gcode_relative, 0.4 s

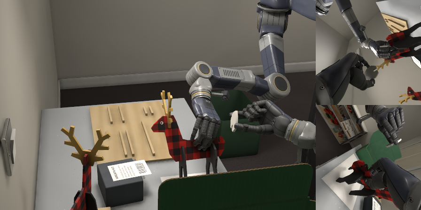R 590 121 971, 45 27 -86, 2 95 30, 0, tips 14 38 124, 19 55 125, 4 52 126, -12 49 120, -27 50 108. L 554 222 1098, 92 -37 7, 38 92 -10, 25, tips 14 -19 124, 16 -72 125, 6 -45 63, -10 -43 56, -22 -42 51. Base. Camera 1207 1021 1662, -41 -79 -46, -89 45 1

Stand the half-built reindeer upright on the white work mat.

T1 G91 G1 X10.7 Y27.9 Z-5.4 A-13.3 B4.7 C-0.5 S0.0
T2 G91 G1 X0.0 Y0.0 Z0.0 A0.0 B0.0 C0.0 S9.8
